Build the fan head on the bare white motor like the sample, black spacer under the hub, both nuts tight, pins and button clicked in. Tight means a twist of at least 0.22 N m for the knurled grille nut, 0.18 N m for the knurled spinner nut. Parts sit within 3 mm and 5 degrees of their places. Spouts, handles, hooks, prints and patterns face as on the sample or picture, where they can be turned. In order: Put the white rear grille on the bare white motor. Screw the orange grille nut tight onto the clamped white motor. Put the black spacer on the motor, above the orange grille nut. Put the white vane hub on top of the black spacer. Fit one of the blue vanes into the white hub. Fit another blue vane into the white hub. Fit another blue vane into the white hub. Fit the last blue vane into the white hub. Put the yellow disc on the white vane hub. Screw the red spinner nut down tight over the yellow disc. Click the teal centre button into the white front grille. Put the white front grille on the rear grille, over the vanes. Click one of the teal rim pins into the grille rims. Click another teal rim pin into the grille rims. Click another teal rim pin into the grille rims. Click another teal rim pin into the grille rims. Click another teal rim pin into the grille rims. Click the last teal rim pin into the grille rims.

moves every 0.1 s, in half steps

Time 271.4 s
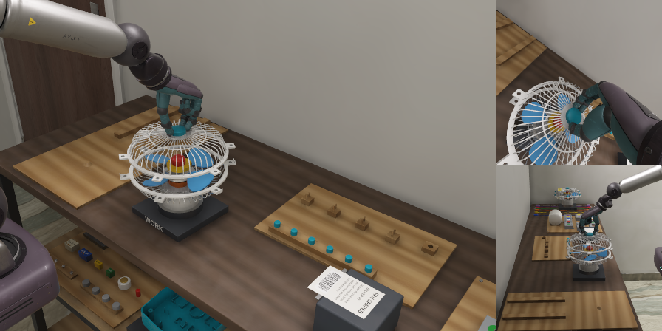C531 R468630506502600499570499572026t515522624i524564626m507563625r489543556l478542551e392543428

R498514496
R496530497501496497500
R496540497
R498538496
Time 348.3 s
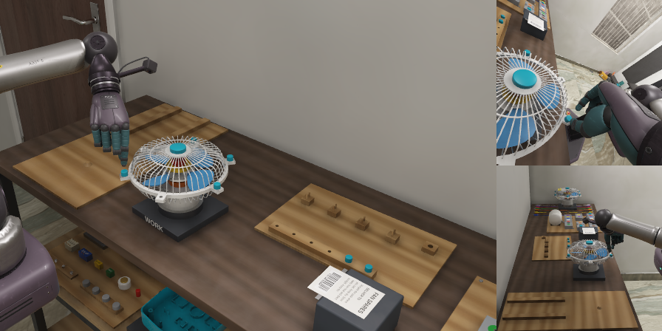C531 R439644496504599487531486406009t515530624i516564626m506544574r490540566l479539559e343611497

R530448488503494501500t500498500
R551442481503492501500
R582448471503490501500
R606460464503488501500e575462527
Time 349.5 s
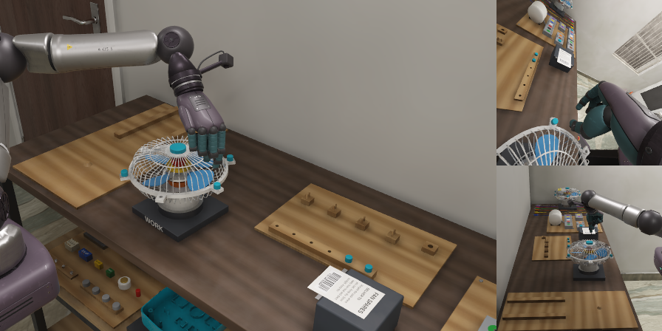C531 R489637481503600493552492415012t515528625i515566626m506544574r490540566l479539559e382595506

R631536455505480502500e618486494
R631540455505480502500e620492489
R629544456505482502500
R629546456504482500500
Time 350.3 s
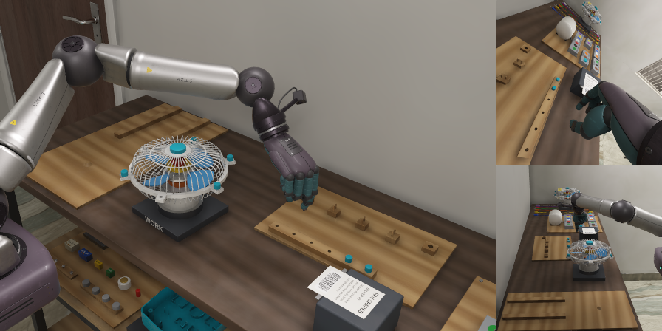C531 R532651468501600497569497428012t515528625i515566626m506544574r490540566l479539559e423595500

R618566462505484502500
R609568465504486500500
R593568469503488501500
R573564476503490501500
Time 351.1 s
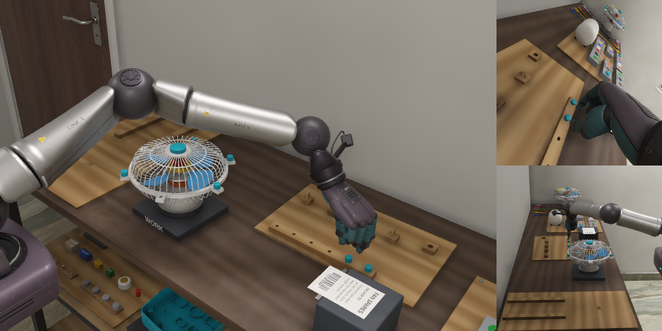C531 R558671460500600500577500437012t515528625i515566626m506544574r490540566l479539559e448605488

hold
hold
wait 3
R496496502
hold
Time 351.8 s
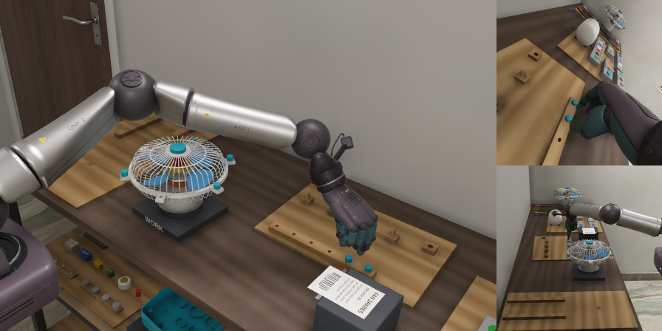C531 R558671460500600500577500437012t515528625i515566626m506544574r490540566l479539559e448606488

hold
R497498499
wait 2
R496512497
R495524498
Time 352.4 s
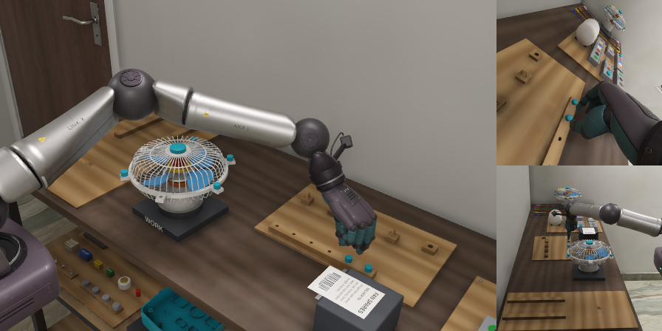C531 R558671460500600500577500437012t515528625i515566626m506544574r490540566l479539559e448605489

R495532498
R497530499
R497526499
R499520498
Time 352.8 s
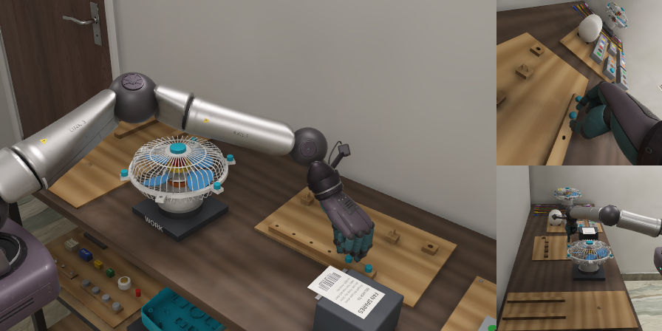C531 R558676460500600500578500437012t515528625i515566626m506544574r490540566l479539559e448608489

R499512498
R499504498502500499500
hold
hold
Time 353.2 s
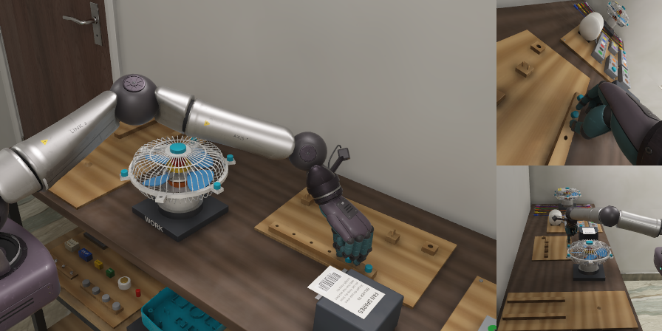C531 R558678460500600500577500437012t515528625i515566626m506544574r490540566l479539559e448608489

hold
R498498501
R499498503
hold
R500500500
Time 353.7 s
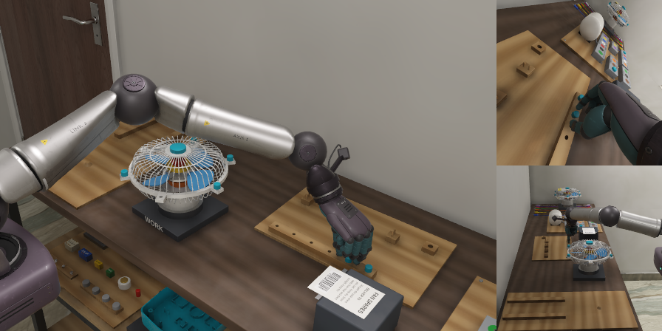C531 R558678460500600500577500437012t515528625i515566626m506544574r490540566l479539559e448608489

hold
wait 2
Rt500506500i501495500
hold
Rt500506500i501494500
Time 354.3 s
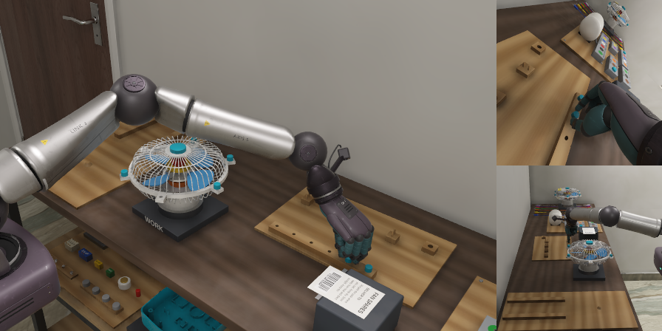C531 R558678460500600500577500437005t515533625i516562626m506544574r490540566l479539559e449608489

Rt500505500i500494500
Rt500505500i500494500
Rt501505498i501494498m500500499
R497500499t501510496i502489495m500500497r500500497l500500498
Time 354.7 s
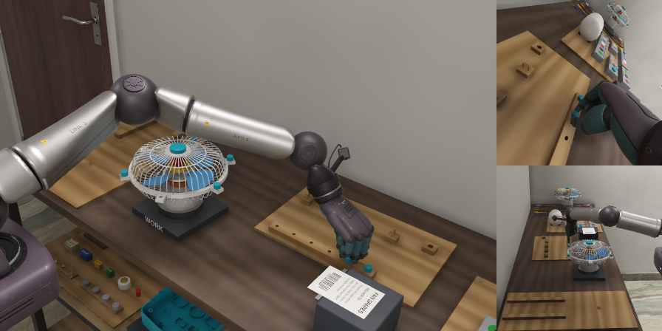C531 R558678460500600500577500437002t515534625i516560626m506544574r490540566l479539559e449608489

Rt501513495i502486494l501500497
Rt501514495m500500497r500500497
Rt501511497i502491497m500500497r500500497l501501497
Rt500507498i501494498m500500497
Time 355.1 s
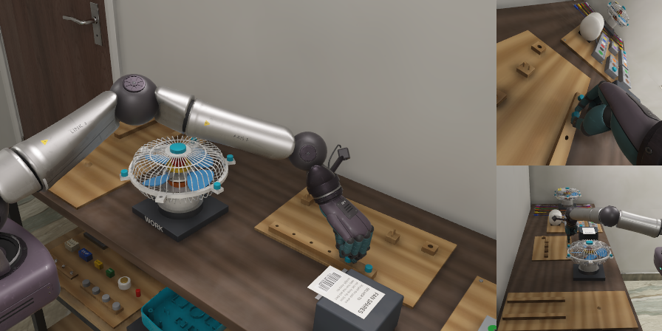C531 R558678460500600500577500437002t515535624i516559625m506544570r491540561l479540555e448608489

Rm500500497r500500497l500500498
Rm500500497r499501498l500500498
Rm500500497
hold
R499490498t501507498r500501499l500501499
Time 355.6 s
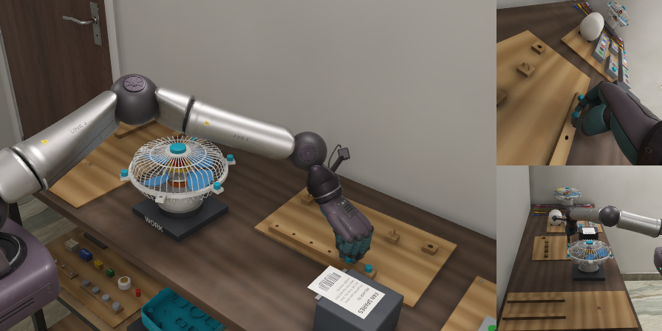C531 R558678460500600500577500437002t515535624i516560625m507544566r490541559l479540553e448608489

R499472498e500496500
R491452500500498500500
R477434504500496500500
R451424506500492500500
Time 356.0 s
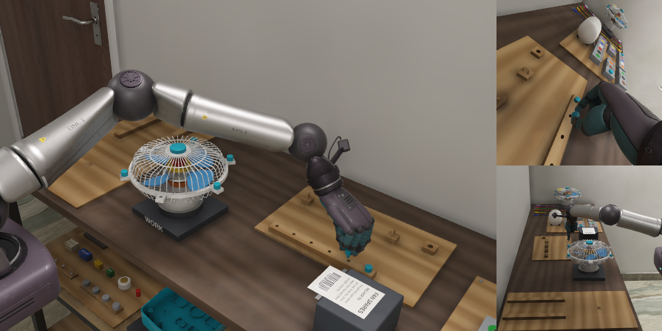C531 R557672461500600500578500437002t515535624i516560625m507544566r490541558l479541552e447605490

R424420512500488500500
R400422517500486500500
R383428519498484501500e389414527
R374436519499482503500i501492498r500501500e379416521
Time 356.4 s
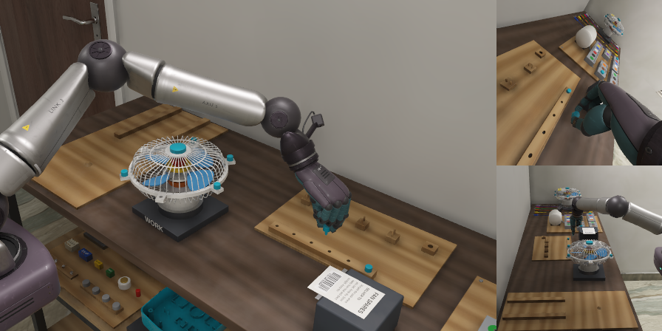C531 R542659463501600500582500443002t515535624i516560625m507544566r490541558l479541552e432591494

R370442521499480503500t501509498i501491498m500501499r500501499e373420511
R370446521501480502500t501510497i501489497m500501498r500501498l500501499e369422499
R368448522500480500500t501512496i502488496
R367452521500480500500t501513496i502487495m500500498
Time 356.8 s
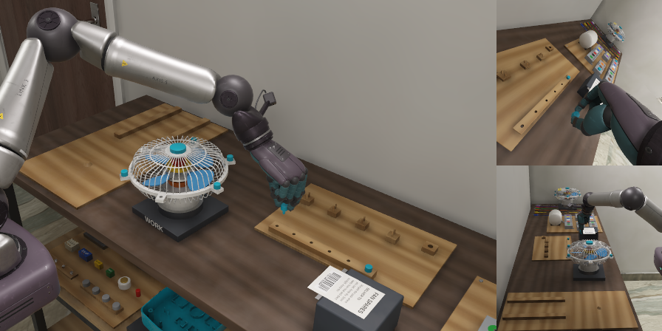C531 R524651466500600500588500452002t515535624i516559626m507545564r490542557l478542552e410578494

R366456522500480500500t502514495i503485494
R365460520499480503500
R363464521499480503500i502486495
R364468523501480502500l500500499e354472455
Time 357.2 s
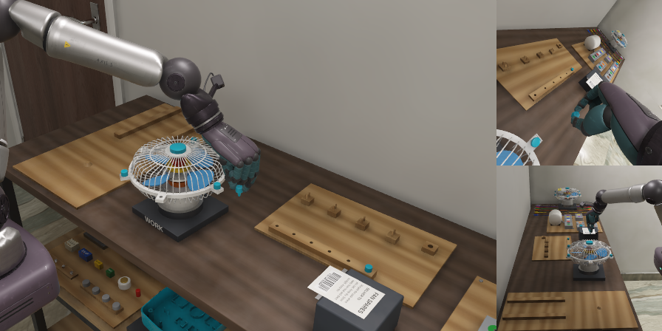C531 R498643470500600500593500464002t515535624i516559625m507545563r490542557l478542551e386568488

R364472523500480500500
R364480523500482500500
R366488522500482500500
R380502518501486502500
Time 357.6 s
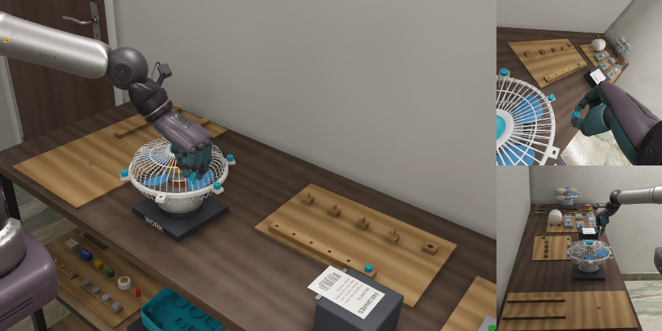C531 R475639474501600500597499474002t515535624i516559625m507545563r490542556l478542551e362567479

R403518515499488503500
R432532510499492503500
R463540504t502512496i502488496r499501499
R485534502500498500500t501508498i501493498
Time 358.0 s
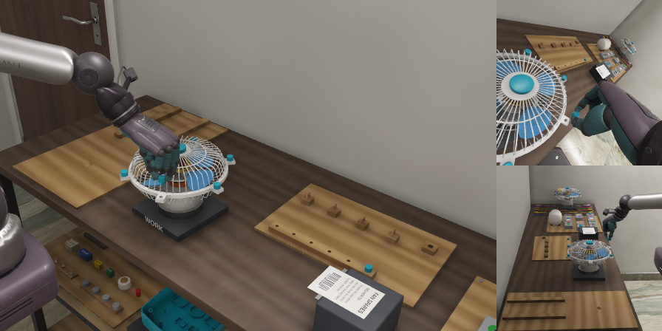C531 R462643476500600500598500480002t515535624i516559625m507545563r490543556l478542551e349570474

Rt501506498i501494498m500500501r500500501l501500501
hold
R501502497m500500502l501499502
R501500497
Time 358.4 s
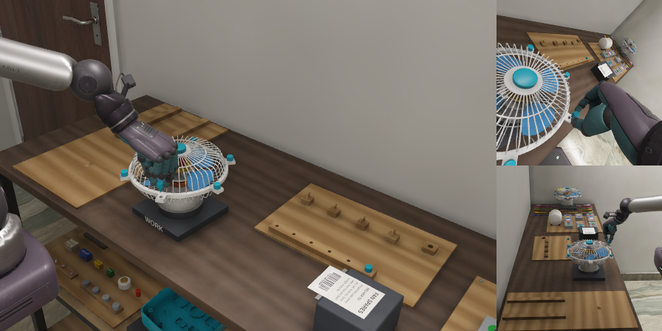C531 R461646476500600500598500480003t515534624i516559625m507545564r490543557l479542552e348570474

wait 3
R503500496
hold
R503500496
hold
hold
R501506497
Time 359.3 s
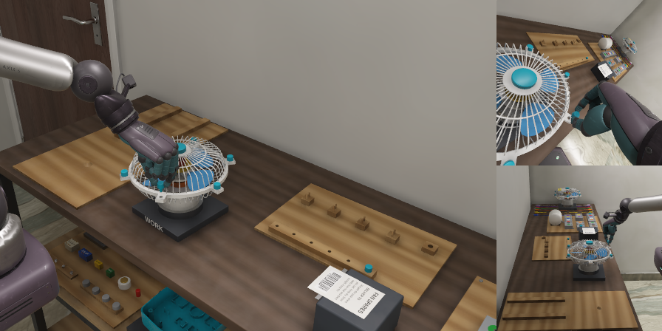C531 R461646476500600500598500480003t515534624i516559625m507545565r490543557l479541552e349570474

R501512497501498502500
R501516497
R501514497
hold
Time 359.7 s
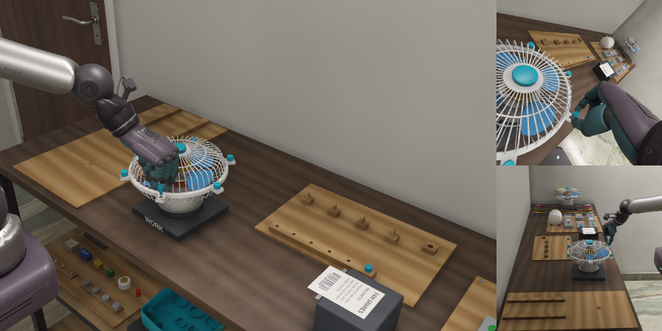C531 R461648476499600500598501481003t515534624i516559625m507545565r490543557l479541552e350569474

hold
hold
R499504498
R499508498
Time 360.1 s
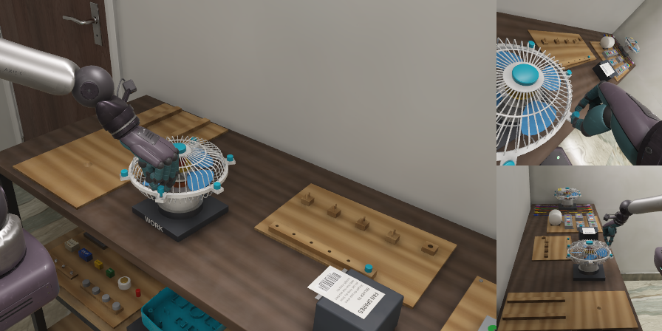C531 R461649476500600500598500481003t515534624i516559625m507545565r490543557l479541552e350569474

R499512498
R499512498
R501512497
R501514497t501508498i501492498
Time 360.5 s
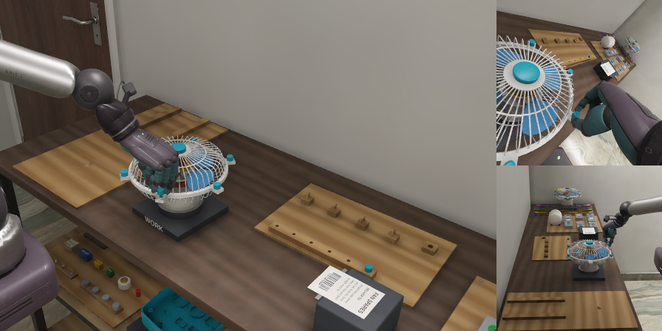C531 R461650476500600500598500481002t515535624i516559625m507545565r490543557l479541552e351569474

Rt501509498i502490497m500500499l500501499
Rt501511497i502489496r500500499
R498506496500500500500t501512497i502487496
Rt501514496i502487496m500500499
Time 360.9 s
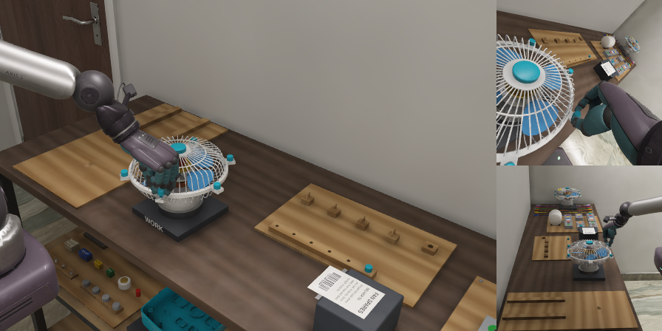C531 R461651476500600501598500481002t515535624i516559625m507545564r490543557l478542551e351569474

Ri502486495
hold
R499504498
R499500498
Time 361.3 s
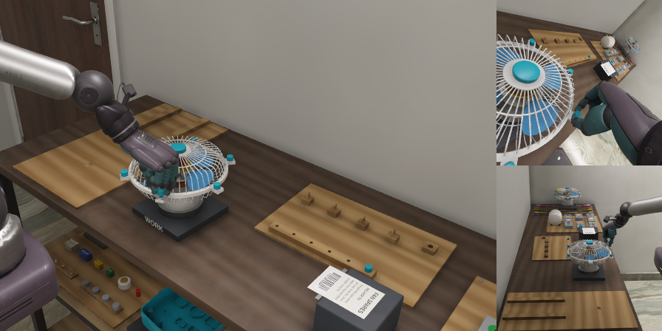C531 R461651476500600501598500481002t515535624i516559625m507545563r490543557l478542551e351569474

R499496498
hold
hold
hold
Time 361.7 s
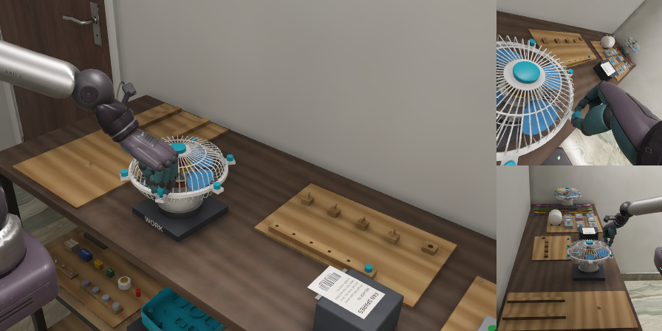C531 R461650476500600500598500481002t515535624i516559625m507545563r490543557l478542551e350569474

Rt502511497i502489497
Rt500504499i500496499
Rt500499500i500501500
Rt500497500i500503500
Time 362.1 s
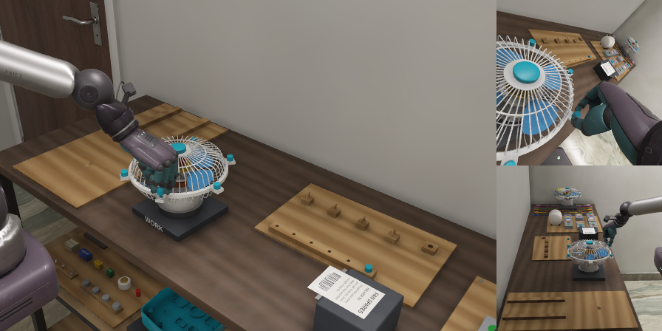C531 R461650476500600500598500481003t515534624i516560626m507545563r490543557l478542551e350569474

Rt500497500
hold
Rt500498500i499501500m500500502r500499502l500499501
Rm500499505r500499504l500500503
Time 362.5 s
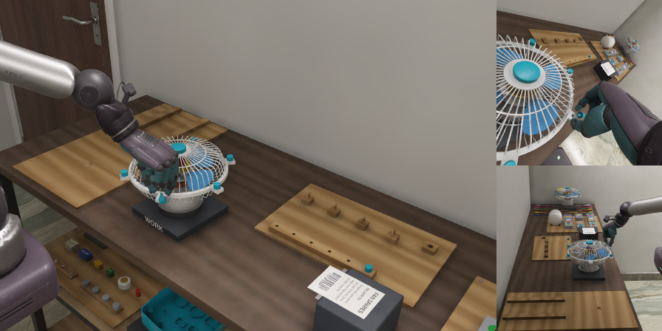C531 R461651476500600500598500481008t515531624i516563626m507545564r490542558l478541552e350569474

R501498497m500499504l500499504
R501490497500500496500m500499507r500497504
R499478498500500491500r500498504l501497504
R496474497497500481500m499500505l501498503
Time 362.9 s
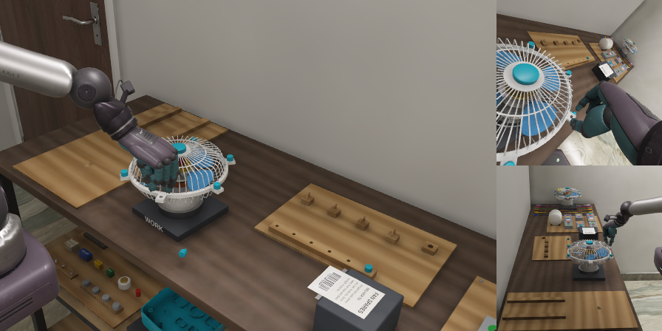C531 R461649476503600500598497481007t515530624i515563626m507543572r490539563l479539557e349570474

R496474497494500476500r500500502l501499503
R498482496496500480500m500500502r500500502
hold
Rr500501501
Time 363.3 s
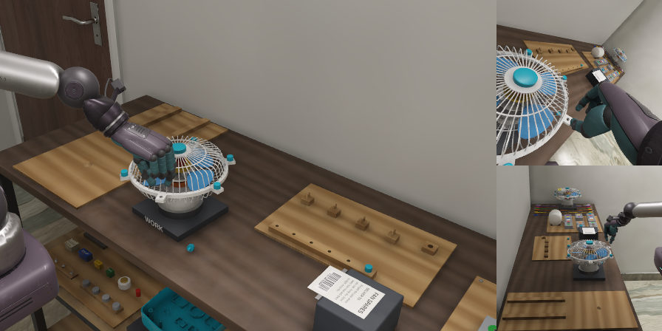C531 R461646476513599498597487481007t515530624i515563626m506543574r490539565l479539559e342577474

hold
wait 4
R501502497
hold
hold
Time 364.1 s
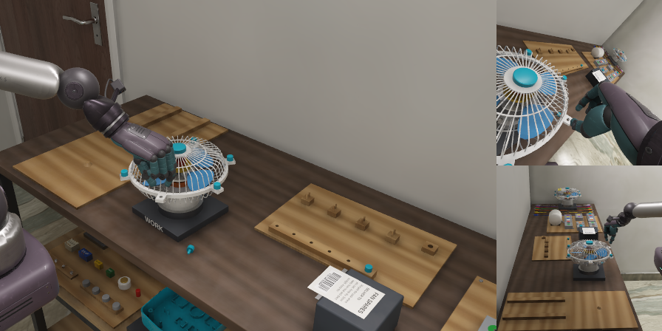C531 R461646476513599498597486481007t515530624i515563626m507543574r490540566l479539559e341577474

hold
R515494490497496504500t501496500i500504500
R532486483496490509500
R555478472495484516500t500497500
R572474465494476522500
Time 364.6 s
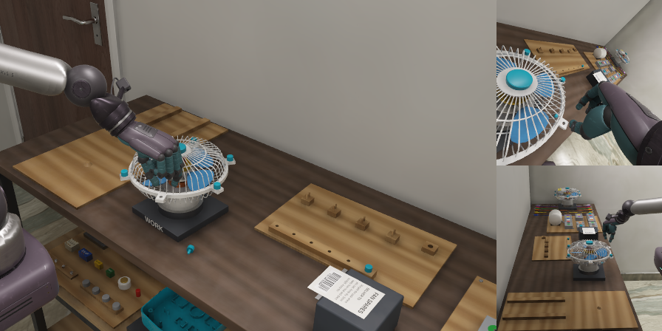C531 R465644474509600496599490486013t515527624i515566626m507543574r490540566l479539559e348570473

R590470457493468524500
R602468453491462525500
R602472453491458521500
R595476457491458516500
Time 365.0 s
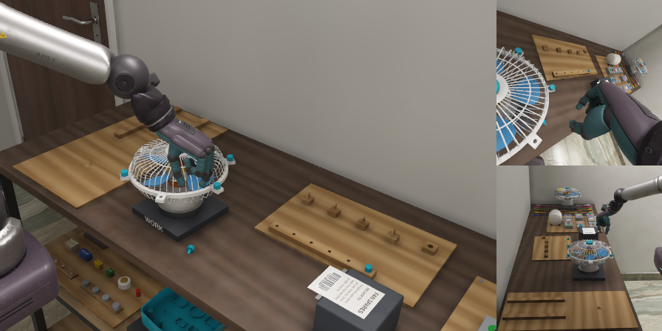C531 R480640467496600492600505506013t515527624i515567626m507543574r490540566l479539559e374552462

R585480464493456513500e617458431
R579482470494456510500e603474447
R576486472495454507500e593488465
R574488473496452505500
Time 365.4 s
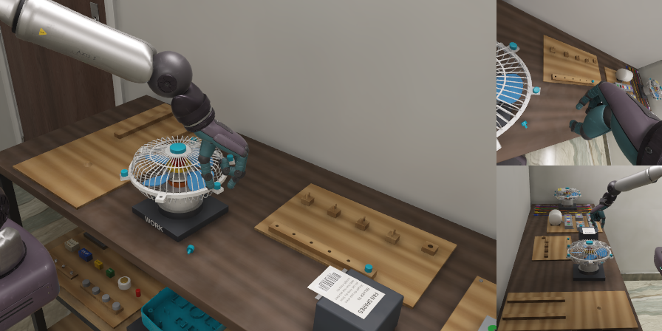C531 R492637462491599486595512528013t515527624i515567626m507543574r490540566l479539559e393547453

R576494472496446505500
R577498474496440502500
R573504476496436502500
R568508478499432498500
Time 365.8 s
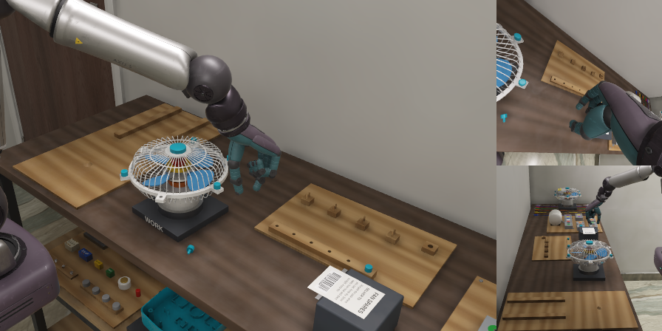C531 R507636458495598480579516559013t515527624i515567626m507543574r490540566l479539559e408548452

R561512482501430497500
R555516483503430496500
R546518488503430496500
R538522490504430495500e578530489
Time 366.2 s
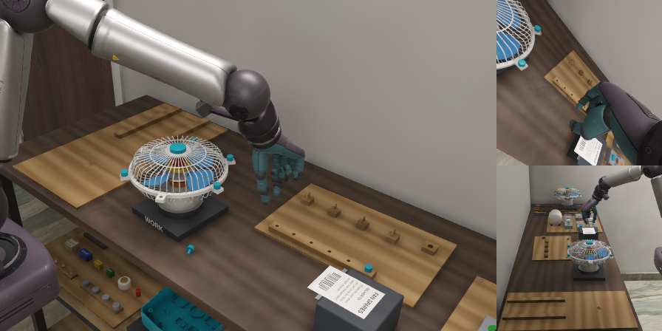C531 R517639456504598480550516585013t515527624i515567626m507543574r490540566l479539559e423552450

R530524493506430494500
R524526494506430494500
R516528496508430493500
R510532497508430493500
